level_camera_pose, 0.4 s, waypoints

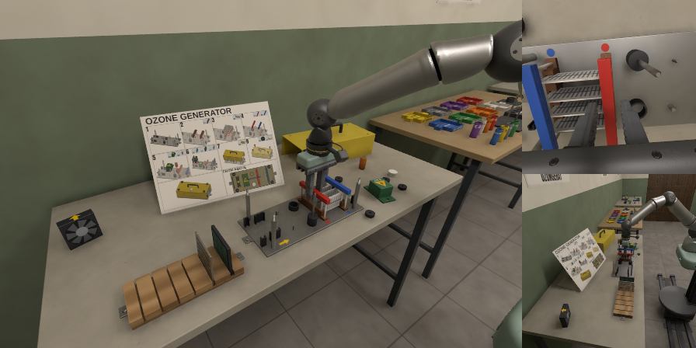R 151 428 642, 0 100 0, -85 0 -53, 27. Base. Camera 511, -1 51 86, 100 1 0
R538607410500600500415500447027 B500500500

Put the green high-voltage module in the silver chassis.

R550600415500600500413500452048
